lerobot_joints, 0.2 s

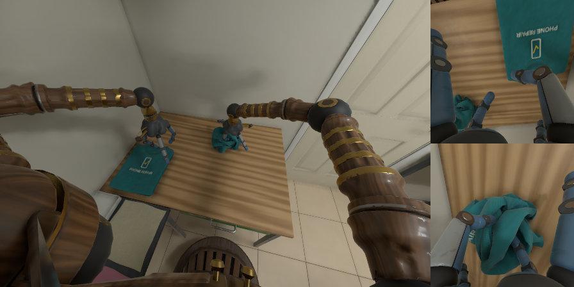R joints 8 90 -119 70 82 -56 -70, 837 32 858, 29 -1 -96, -73 65 -22, 50, tips 0 -34 179, 146 0 158, 0 35 179, -146 0 157. L joints 71 101 -105 118 93 -71 -11, 573 399 995, 0 0 -100, -56 83 0, 60, tips 0 40 179, 144 0 160, 0 -40 179, -146 0 158. Torso joints 357. Base. Head 11 49. Camera 115 17 1598, 64 12 -76, 18 -98 0
{"right_j1.pos": 8.2, "right_j2.pos": 89.9, "right_j3.pos": -118.9, "right_j4.pos": 70.4, "right_j5.pos": 82.4, "right_j6.pos": -55.6, "right_j7.pos": -70.3, "right_grip.pos": 25, "right_thumb_x.pos": 0.0, "right_thumb_y.pos": -34.4, "right_thumb_z.pos": 178.8, "right_index_x.pos": 145.9, "right_index_y.pos": 0.0, "right_index_z.pos": 157.5, "right_middle_x.pos": 0.0, "right_middle_y.pos": 34.8, "right_middle_z.pos": 178.8, "right_ring_x.pos": -145.9, "right_ring_y.pos": 0.0, "right_ring_z.pos": 157.3, "left_j1.pos": 71.1, "left_j2.pos": 101.0, "left_j3.pos": -105.1, "left_j4.pos": 118.0, "left_j5.pos": 92.8, "left_j6.pos": -71.5, "left_j7.pos": -10.8, "left_grip.pos": 31, "left_thumb_x.pos": 0.0, "left_thumb_y.pos": 39.8, "left_thumb_z.pos": 179.0, "left_index_x.pos": 143.7, "left_index_y.pos": -0.1, "left_index_z.pos": 159.6, "left_middle_x.pos": 0.1, "left_middle_y.pos": -39.5, "left_middle_z.pos": 178.9, "left_ring_x.pos": -145.8, "left_ring_y.pos": 0.0, "left_ring_z.pos": 157.6, "t1.pos": 357.2, "forward.pos": 0.0, "left.pos": 0.0, "turn_left.pos": 0.0, "pan.pos": 10.6, "tilt.pos": 49.0}

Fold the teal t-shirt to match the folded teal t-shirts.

{"right_j1.pos": 8.2, "right_j2.pos": 89.9, "right_j3.pos": -119.0, "right_j4.pos": 70.4, "right_j5.pos": 82.4, "right_j6.pos": -55.6, "right_j7.pos": -70.3, "right_grip.pos": 20, "right_thumb_x.pos": 0.0, "right_thumb_y.pos": -29.2, "right_thumb_z.pos": 178.8, "right_index_x.pos": 146.2, "right_index_y.pos": 0.0, "right_index_z.pos": 157.2, "right_middle_x.pos": 0.0, "right_middle_y.pos": 29.8, "right_middle_z.pos": 178.8, "right_ring_x.pos": -145.6, "right_ring_y.pos": 0.0, "right_ring_z.pos": 157.7, "left_j1.pos": 71.1, "left_j2.pos": 101.0, "left_j3.pos": -105.1, "left_j4.pos": 118.0, "left_j5.pos": 92.8, "left_j6.pos": -71.5, "left_j7.pos": -10.7, "left_grip.pos": 31, "left_thumb_x.pos": 0.0, "left_thumb_y.pos": 39.3, "left_thumb_z.pos": 178.9, "left_index_x.pos": 147.1, "left_index_y.pos": -0.1, "left_index_z.pos": 156.3, "left_middle_x.pos": 0.1, "left_middle_y.pos": -39.6, "left_middle_z.pos": 178.8, "left_ring_x.pos": -145.9, "left_ring_y.pos": 0.0, "left_ring_z.pos": 157.5, "t1.pos": 357.1, "forward.pos": 0.0, "left.pos": 0.0, "turn_left.pos": 0.0, "pan.pos": 10.6, "tilt.pos": 49.0}
